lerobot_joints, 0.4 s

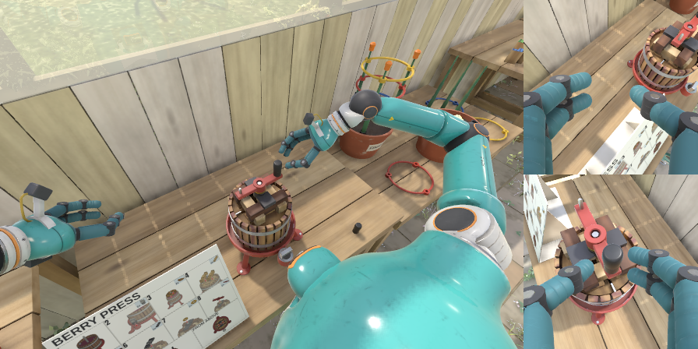R joints 56 79 -24 125 -77 59 -100, 434 -144 410, 34 67 -66, 92 -40 6, 33, tips 0 -25 146, 12 25 147, -12 24 146. L joints 61 113 -36 112 -40 51 -123, 446 304 493, 50 -59 -64, -77 -64 -1, 37, tips 0 28 145, 12 -26 146, -12 -26 146. Torso joints 476. Base. Camera 58 182 905, 55 -35 -75, -55 -84 -1
{"right_j1.pos": 56.3, "right_j2.pos": 78.9, "right_j3.pos": -24.1, "right_j4.pos": 124.6, "right_j5.pos": -77.3, "right_j6.pos": 59.3, "right_j7.pos": -100.4, "right_grip.pos": 26, "right_thumb_x.pos": 0.0, "right_thumb_y.pos": -25.4, "right_thumb_z.pos": 145.6, "right_index_x.pos": 11.5, "right_index_y.pos": 24.5, "right_index_z.pos": 146.8, "right_middle_x.pos": -11.5, "right_middle_y.pos": 24.3, "right_middle_z.pos": 146.4, "left_j1.pos": 61.1, "left_j2.pos": 112.8, "left_j3.pos": -36.3, "left_j4.pos": 112.1, "left_j5.pos": -40.4, "left_j6.pos": 51.3, "left_j7.pos": -123.2, "left_grip.pos": 29, "left_thumb_x.pos": 0.0, "left_thumb_y.pos": 27.6, "left_thumb_z.pos": 145.1, "left_index_x.pos": 11.5, "left_index_y.pos": -26.5, "left_index_z.pos": 146.4, "left_middle_x.pos": -11.5, "left_middle_y.pos": -26.5, "left_middle_z.pos": 146.4, "t1.pos": 476.2, "forward.pos": 0.0, "left.pos": 0.0, "turn_left.pos": 0.0}

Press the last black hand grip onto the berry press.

{"right_j1.pos": 51.4, "right_j2.pos": 74.3, "right_j3.pos": -14.3, "right_j4.pos": 124.5, "right_j5.pos": -79.0, "right_j6.pos": 66.8, "right_j7.pos": -99.3, "right_grip.pos": 26, "right_thumb_x.pos": 0.0, "right_thumb_y.pos": -25.4, "right_thumb_z.pos": 145.7, "right_index_x.pos": 11.5, "right_index_y.pos": 24.3, "right_index_z.pos": 146.9, "right_middle_x.pos": -11.5, "right_middle_y.pos": 24.4, "right_middle_z.pos": 146.3, "left_j1.pos": 61.1, "left_j2.pos": 112.9, "left_j3.pos": -36.3, "left_j4.pos": 112.1, "left_j5.pos": -40.4, "left_j6.pos": 51.3, "left_j7.pos": -123.2, "left_grip.pos": 29, "left_thumb_x.pos": 0.0, "left_thumb_y.pos": 27.7, "left_thumb_z.pos": 145.1, "left_index_x.pos": 11.5, "left_index_y.pos": -26.6, "left_index_z.pos": 146.3, "left_middle_x.pos": -11.5, "left_middle_y.pos": -26.6, "left_middle_z.pos": 146.3, "t1.pos": 476.0, "forward.pos": 0.0, "left.pos": 0.0, "turn_left.pos": 0.0}
